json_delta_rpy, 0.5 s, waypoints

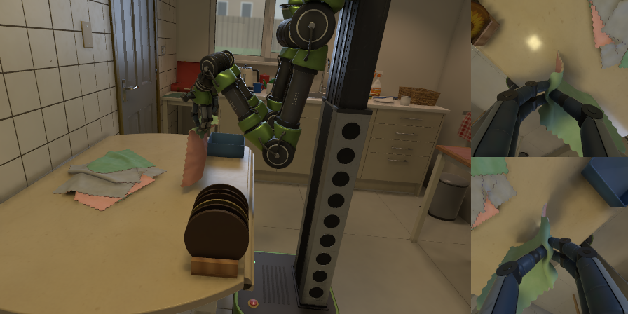R 416 -94 1051, 1 1 -100, -69 -72 -1, 0, tips 0 -9 146, 12 5 147, -12 5 147. L 413 106 1052, 1 -1 -100, 71 -71 1, 0, tips 0 7 143, 12 -8 145, -12 -8 145. Base. Camera 241 1119 1342, 3 -93 -36, -100 -6 6

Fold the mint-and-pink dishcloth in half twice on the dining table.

{"right": {"position": {"x": -8.7, "y": -9.6, "z": 13.4}, "rotation": {"roll": -0.2, "pitch": 0.2, "yaw": -0.5}, "thumb": {"thumb_x": 0.0, "thumb_y": 23.0, "thumb_z": -12.4}, "index": {"index_x": 0.0, "index_y": -16.7, "index_z": -8.7}, "middle": {"middle_x": 0.0, "middle_y": -16.9, "middle_z": -8.7}}, "left": {"position": {"x": -5.4, "y": -8.0, "z": 12.6}, "rotation": {"roll": 0.0, "pitch": 0.2, "yaw": -0.1}, "thumb": {"thumb_x": 0.0, "thumb_y": -6.6, "thumb_z": -3.7}, "index": {"index_x": 0.0, "index_y": 6.9, "index_z": -2.9}, "middle": {"middle_x": 0.0, "middle_y": 5.3, "middle_z": -2.4}}, "base": {"forward": 0.1, "left": 0.0, "turn_left": 0.0}}
